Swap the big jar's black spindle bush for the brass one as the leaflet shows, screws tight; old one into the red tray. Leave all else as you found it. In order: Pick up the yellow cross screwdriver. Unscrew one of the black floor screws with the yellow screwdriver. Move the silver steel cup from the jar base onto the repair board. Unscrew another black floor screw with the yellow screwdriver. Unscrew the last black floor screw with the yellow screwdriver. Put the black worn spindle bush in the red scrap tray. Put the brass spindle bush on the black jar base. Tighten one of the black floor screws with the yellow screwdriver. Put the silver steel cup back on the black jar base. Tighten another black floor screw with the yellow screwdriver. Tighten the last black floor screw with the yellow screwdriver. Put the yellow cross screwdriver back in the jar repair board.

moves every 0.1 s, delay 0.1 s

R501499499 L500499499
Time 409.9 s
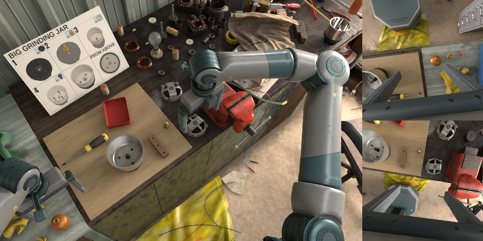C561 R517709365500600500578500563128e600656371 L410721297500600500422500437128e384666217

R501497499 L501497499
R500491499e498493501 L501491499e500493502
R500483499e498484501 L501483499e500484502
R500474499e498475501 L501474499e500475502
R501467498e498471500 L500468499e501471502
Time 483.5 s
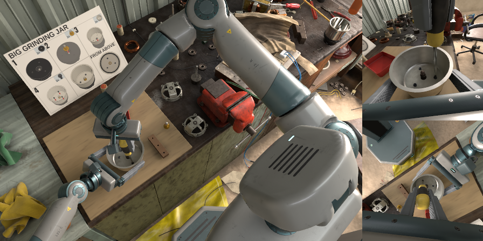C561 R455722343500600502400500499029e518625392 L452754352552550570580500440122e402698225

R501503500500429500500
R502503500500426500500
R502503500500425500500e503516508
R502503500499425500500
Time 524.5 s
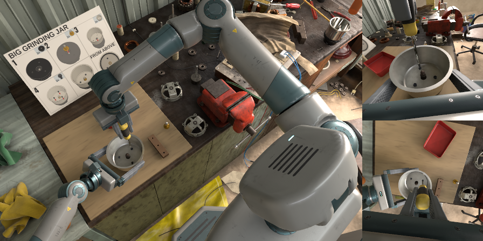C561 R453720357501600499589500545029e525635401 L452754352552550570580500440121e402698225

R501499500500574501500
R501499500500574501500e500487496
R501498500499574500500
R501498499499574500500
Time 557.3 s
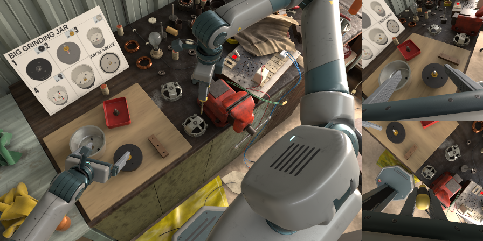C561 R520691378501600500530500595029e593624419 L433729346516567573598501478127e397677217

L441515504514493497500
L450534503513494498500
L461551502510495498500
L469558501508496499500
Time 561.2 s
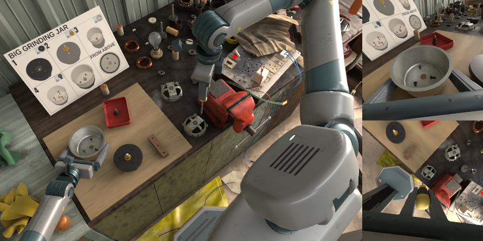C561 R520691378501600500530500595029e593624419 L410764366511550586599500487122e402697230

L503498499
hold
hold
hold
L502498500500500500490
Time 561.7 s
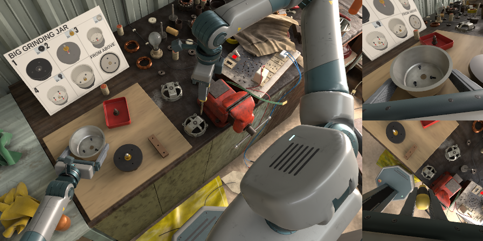C561 R520691378501600500530500595029e593624419 L411764366511550586599500488122e402697229

L502498500500500500490
L502496500500500500490
L502493500
L501484499
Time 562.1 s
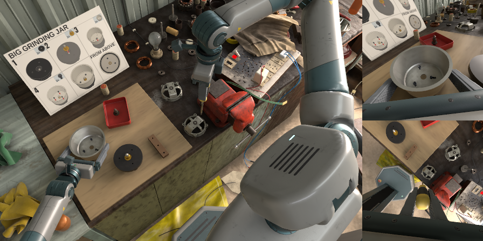C561 R520691378501600500530500595029e593624419 L411763366511550586599500487122e402697229

L501475499
L501461499
L502450500
L503443499e492476493
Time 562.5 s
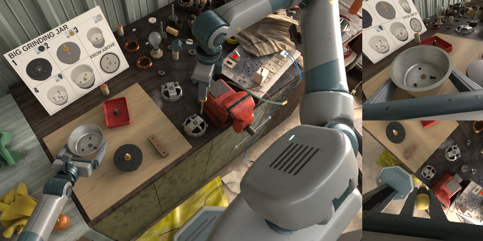C561 R520691378501600500530500595029e593624419 L411753366511550586599500488122e401694227

L507443498500502500500
L517452494500506501500
L529465490499510501500
L544479485498515501500
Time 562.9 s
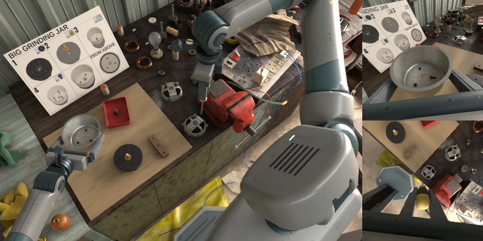C561 R520691378501600500530500595029e593624419 L413738365513551585599500484122e398685224

L554490481498519500500
L561496478498522500500
L564498477500523499500
L564499478501523499500
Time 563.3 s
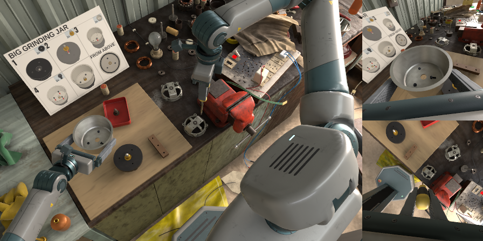C561 R520691378501600500530500595029e593624419 L430734359530553579593500464122e397682223

L560499479502522499500
L550499483502518498500e502510502
L536499487502513498500
L522499492502508499500
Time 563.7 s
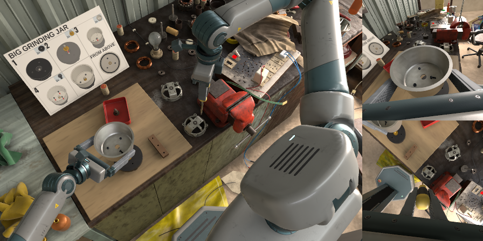C561 R520691378501600500530500595029e593624419 L448734353548551571583500444122e398684223

hold
hold
hold
hold
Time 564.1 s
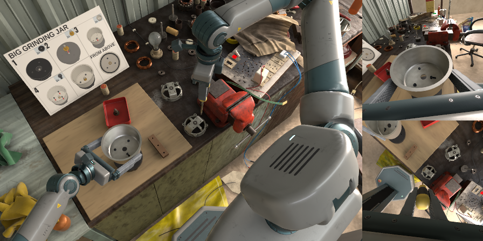C561 R520691378501600500530500595029e593624419 L452735352552550569580500440122e398685223

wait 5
R494497495500506500500
R485493490500512500500
R470488482500522500500
R458483475500531501500e452475489
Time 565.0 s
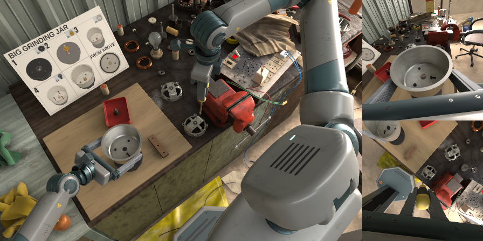C561 R517690376501600499538500593029e588621419 L452735352552550569580500440122e398685223

R447480469500539501500e442468483
R442479466500543501500e438466477
R439481464500544501500e435468472
R438484463500544501500e435471468
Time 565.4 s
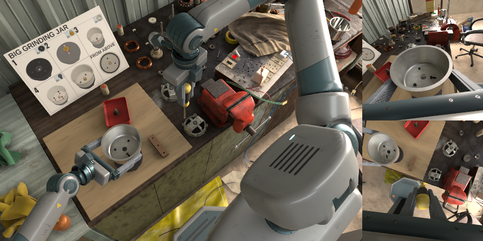C561 R497683365501600499577500563029e567610412 L452735352552550569580500440122e398685223

R436489463500543501500e434475465 L501498500
R434493463500542501500e434480462
R433497463500541501500e435484459
R434500463500540501500e439488457
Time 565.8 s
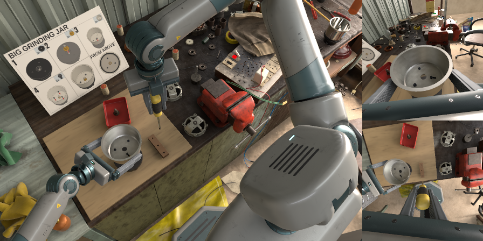C561 R478680355501600499597499525029e545602399 L452735352552550569580500440122e398685224

R442505468500536502500
R453512473500529502500
R470523483500519502500
R484532491500511501500
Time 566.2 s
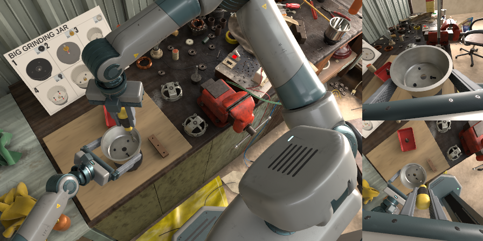C561 R459683344500600499599500486029e529601388 L452735352552550569580500440122e398685224

R495538497
R500538500e488518503
R501532499e491515503
R502523499
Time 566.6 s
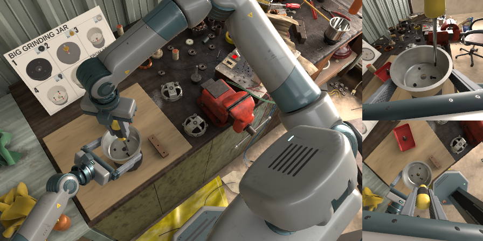C561 R456696343500600499598500479029e525606388 L452735352552550569580500440122e398685224

R502513499
hold
hold
hold
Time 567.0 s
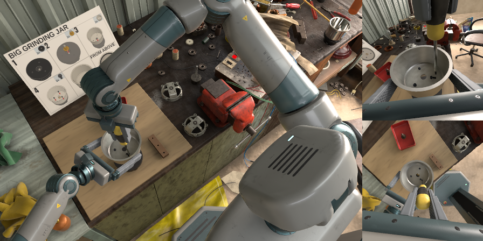C561 R456700342500600499598500480029e524608388 L452735352552550569580500440122e398685224

hold
R501501500
R501504500
R501506500
R501507500
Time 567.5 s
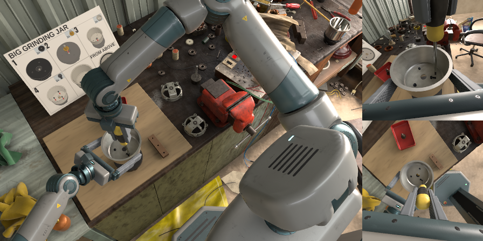C561 R456701343500600499598500480029e524609388 L452735352552550569580500440122e398685224

R501506500
R501504499
R501502499
R501501500
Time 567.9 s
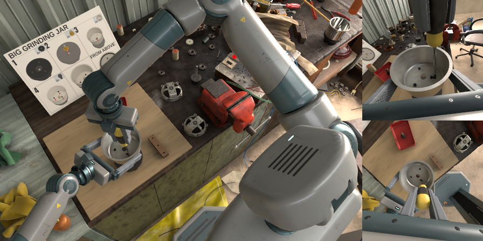C561 R455703343500600499598500480029e523610388 L452735352552550569580500440122e398685224

hold
hold
hold
hold
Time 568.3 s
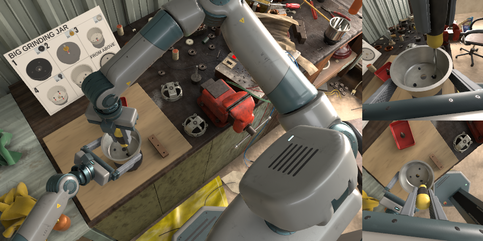C561 R455704343500600499598499480029e523610388 L452735352552550569580501440122e398685224

hold
R502498499
hold
R503497499
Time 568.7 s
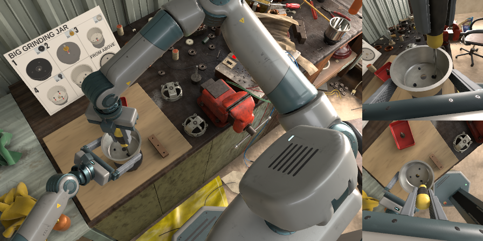C561 R455703343500600499598499480029e523610388 L452735352552550569580500440122e398685224

hold
R503498498499500501500
R503498498
hold
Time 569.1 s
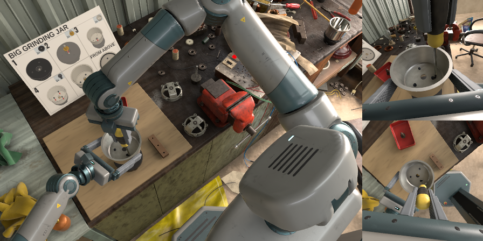C561 R456703342499600499598500480029e524610389 L452735352552550569580500440122e398685224

R503497499
R503495499
R502493500
R500491501
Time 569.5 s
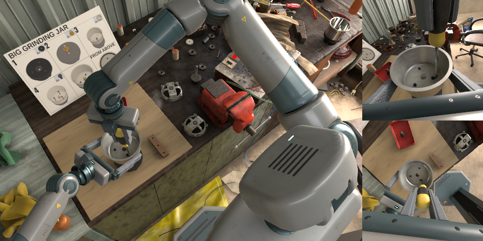C561 R456702342499600498598500480029e524609389 L452735352552550569580500440122e398685224

R499490502
R499491502
hold
hold
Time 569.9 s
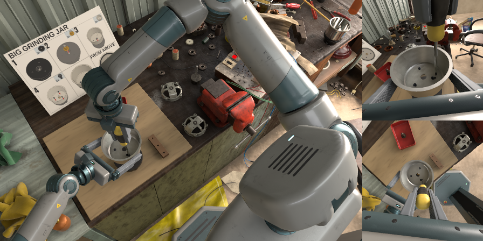C561 R456700342499600498598500480029e525609389 L452735352552550569580500440122e398685224

hold
hold
R499498500
R495498501
R492498502
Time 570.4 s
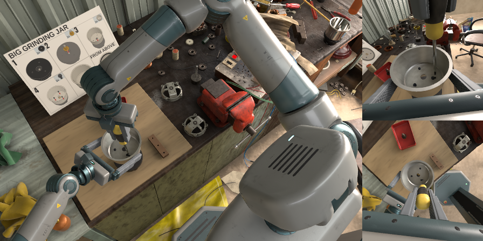C561 R455699343499600498598500480029e524609389 L452735352552550569580500440122e398685224

R490498503
R492499503
R495501502
R499505501
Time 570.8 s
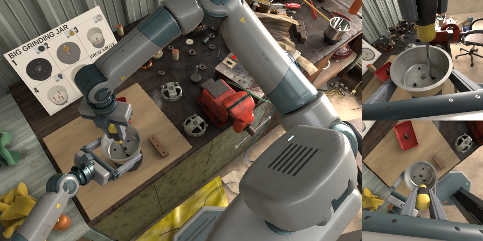C561 R451699344499600498598500480029e522610388 L452735352552550569580500440122e398685224

R501508500
R502508500
R501507500
hold
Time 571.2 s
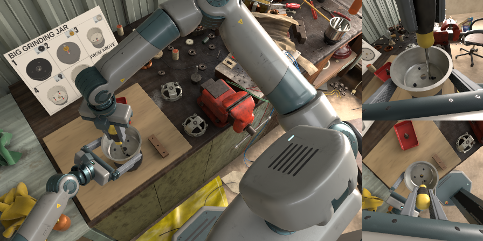C561 R451702344499600498598500480029e522611388 L452735352552550569580500440122e398685224

hold
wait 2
R503499500
hold
R504499500
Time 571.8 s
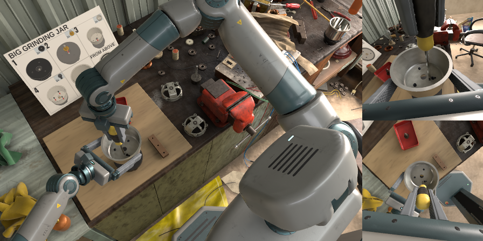C561 R451703344499600498598500480029e522612388 L452735352552550569580500440122e398685224

R505499499
R505499499
R505499499
R505499499e500498498
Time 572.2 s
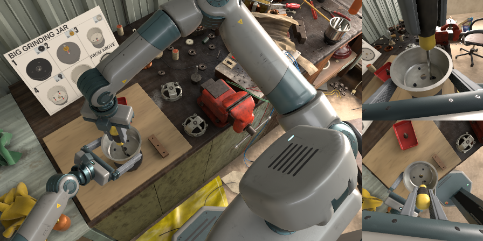C561 R452703344499600498598500480029e522612389 L452735352552550569580500440122e398685224

hold
R504498499
R504498499
hold
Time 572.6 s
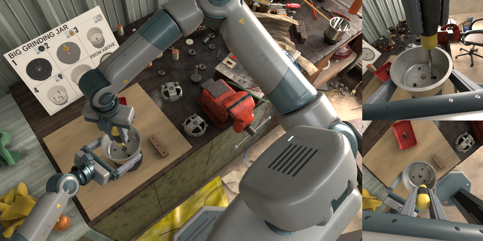C561 R453703343499600498598500480029e523610388 L452735352552550569580500440122e398686224

R504499500
hold
hold
hold
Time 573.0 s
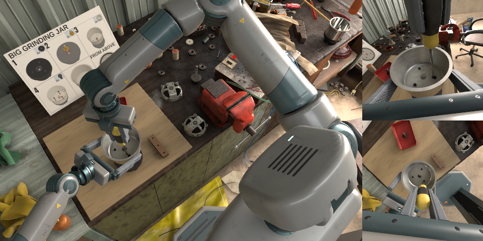C561 R454703343499600498598500480029e523610388 L452735352552550569580500440122e398686224

hold
R501498500
R500496500500499500500
R499493500500497500500
R498490501501492500500
R495489502501480500500
R493489503501468501500
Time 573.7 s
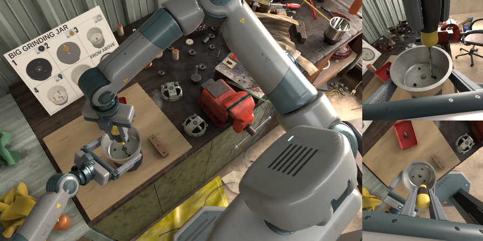C561 R452700344500600499599500489029e523610388 L452735352552550569580500440122e398686224

R491492504500456500500
R490493506500448500500e492519504
R490495506500444500500e491519503
R489495506501442501500e491518502
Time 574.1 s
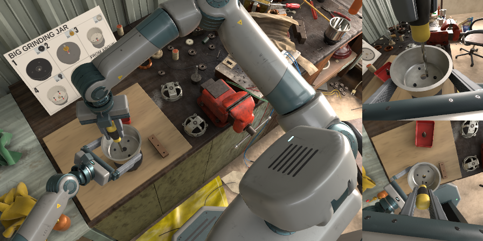C561 R449698345500600499594500534029e521616390 L452735352552550569580500440122e398685224

R489496505501441501500e490520501
R489495505500441500500e490520500
R490496505500442500500e489519499
R491496505500446500500e491516499
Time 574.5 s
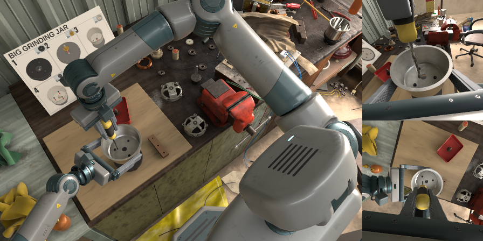C561 R445697347501600499552501585029e518622390 L452735352552550569580500440122e398685224

R493497504500456500500e493513499
R495497503500468500500
R498498501500481501500
hold
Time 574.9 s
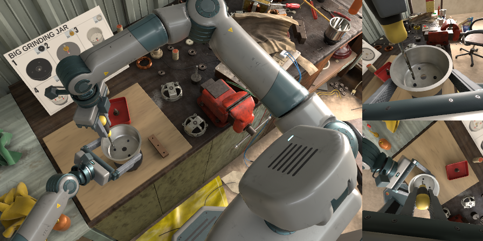C561 R442696348502600499506501600029e516625390 L452735352552550569580500440122e398685224

R501498500
hold
hold
hold
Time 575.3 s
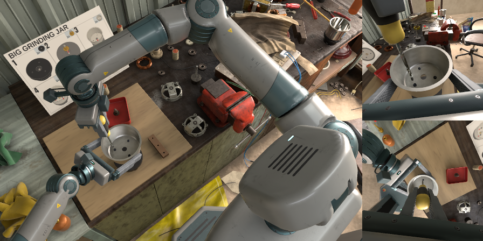C561 R442696348501600499501501600029e516625390 L452735352552550569580500440122e398685224

L502504500
L502511499
L502521499
L502527499
L502528499
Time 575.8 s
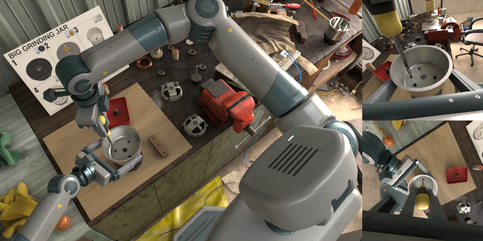C561 R442696348501600499501501600029e516625390 L452739352552550569580500440122e399689224

L502525499
L502520500
L502517500
L501513500
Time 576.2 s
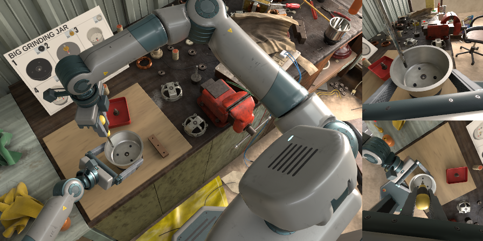C561 R442696348501600499501501600029e516625390 L452748352552550569580500440122e401694224

L501510499
L501507500
hold
L502501500
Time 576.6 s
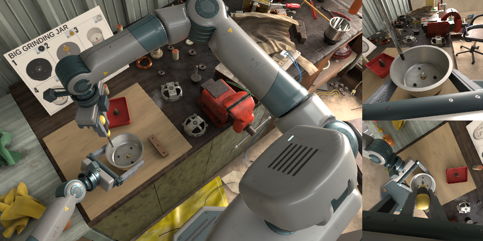C561 R442696348501600499501501600029e516625390 L452752352552550569580500440122e402696224

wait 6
L502498500
hold
hold
R502503500 L502500500
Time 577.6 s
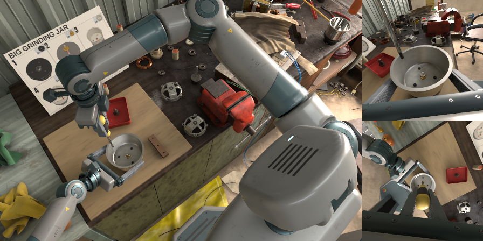C561 R442696348501600499501501600029e516625390 L452752352552550569580500440122e402696224

R502509500 L502501500
R502520500 L502503500
R502528499 L502503500
R502534499500500500500 L501503500
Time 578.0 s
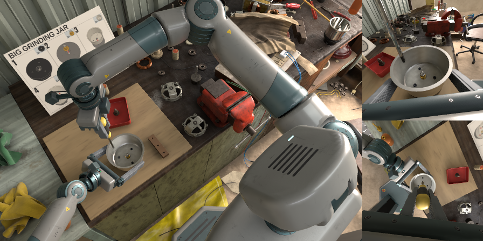C561 R442703348501600499501501600029e516628391 L452753352552550569580500440122e402696225

R502534499 L501502500
R502528500
R501520500 L501500500500500500500
R501511500
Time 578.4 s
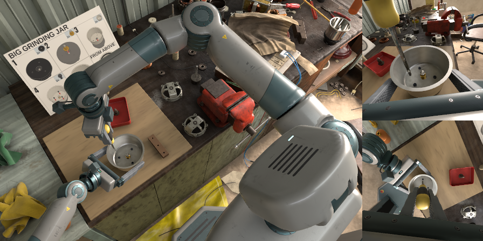C561 R442713348501600499501501600029e515634392 L452754352552550569580500440122e402697225

hold
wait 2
R502499500
hold
R502504500
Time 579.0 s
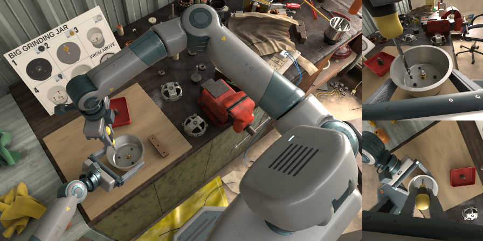C561 R442714348501600499501501600029e514635392 L452754352552550569580500440122e402697225

R502513500
R502519500e496510499
R501520499
R501516499500513500500
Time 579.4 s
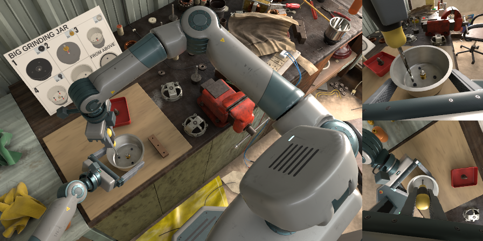C561 R442719348501600499501501600029e514637392 L452754352552550569580500440122e402697225

R501511499500535500500
R501506500500556500500
R501503499500568500500e499493497
R501503499500573500500
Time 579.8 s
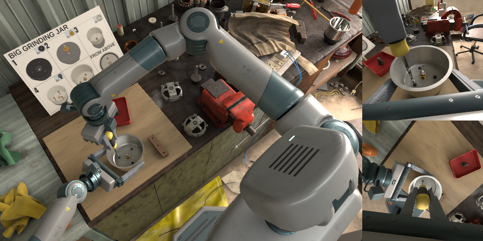C561 R442721348501600499550500587029e513637391 L452754352552550569580500440122e402697225

R501502499500574500500
R501502500500574501500e501488497
R501502500499574501500
R501502500499575501500
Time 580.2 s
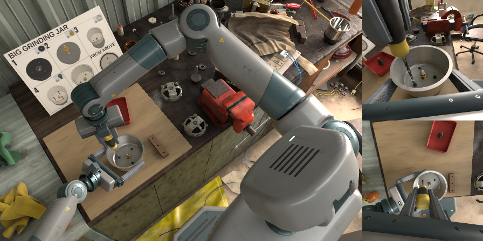C561 R442721348500600499598500520029e513632390 L452754352552550569580500440122e402697225

R501502500499575500500e499487494
R501502500500575500500
R501502500500575500500
R501502500500575500500
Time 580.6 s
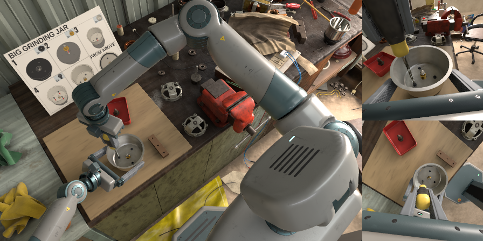C561 R442721348499600499572500431029e513627388 L452754352552550569580500440122e402697225

R501502500500575500500e496483488
R501502500500576500500
R501502500500578500500
R501502500500579500500
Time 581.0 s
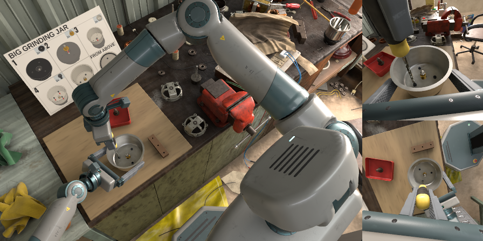C561 R442721348499600500505500400029e513620384 L452754352552550569580500440122e402697225

R502502500500579500500e494479480
R502502500501578500500
R502502500501578500500
R502502500501578500500
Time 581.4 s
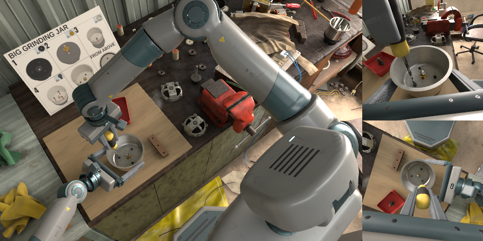C561 R442721348499600501425500434029e511613377 L452754352552550569580500440122e402697225

R502502500500578500500
R502502500500576500500
R502501500500556500500
R502499500500529500500e496499494
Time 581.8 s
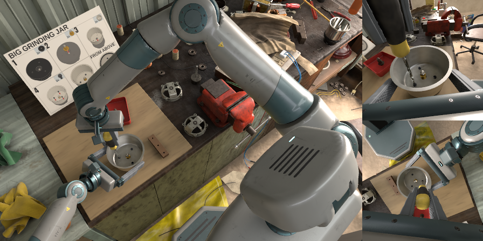C561 R442721348500600500401500511029e510606369 L452754352552550569580500440122e402697225

R502496499500490500500e502518520
R501492500500457500500e506527532
R501491501500436500500e507530534
R501493501500427500500
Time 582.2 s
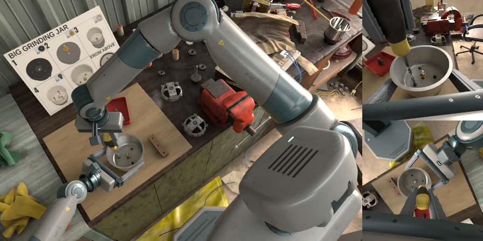C561 R442720348500600501404500471029e511611376 L452754352552550569580500440122e402697225

R501497500500424501500
R501499500500423501500
R501499500500422501500
R501499500500422500500 L502500500
